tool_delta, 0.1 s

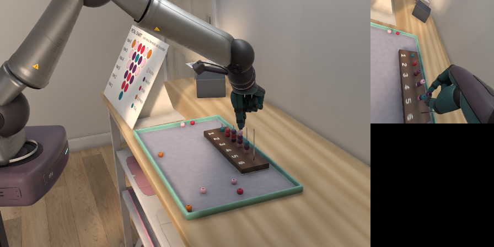R 124 474 1120, -1 100 -1, 33 1 94, 3, tips 15 34 125, 16 59 126, 7 45 63, -10 43 56, -22 41 51. Camera 598, -2 39 92, 100 5 0

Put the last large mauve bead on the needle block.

R489513500500499503497t501511497i502491497m500500500r499501500l500500500
